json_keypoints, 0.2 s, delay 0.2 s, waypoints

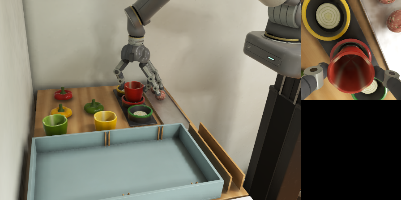R 538 -211 94, 0 0 -100, -86 50 0, 72, tips 0 -49 176, 30 106 171, 0 46 178, -30 106 171. Camera 835 862 596, -29 -84 -45, -95 29 7
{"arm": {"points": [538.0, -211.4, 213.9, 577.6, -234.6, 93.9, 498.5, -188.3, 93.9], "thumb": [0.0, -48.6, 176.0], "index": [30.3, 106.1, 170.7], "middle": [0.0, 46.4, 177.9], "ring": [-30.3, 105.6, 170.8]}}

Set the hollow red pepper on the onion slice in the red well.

{"arm": {"points": [537.6, -210.6, 204.2, 579.5, -235.1, 84.3, 496.1, -186.4, 84.1], "thumb": [0.0, -52.0, 176.1], "index": [30.3, 105.7, 170.9], "middle": [0.0, 49.4, 178.1], "ring": [-30.3, 106.2, 170.0]}}
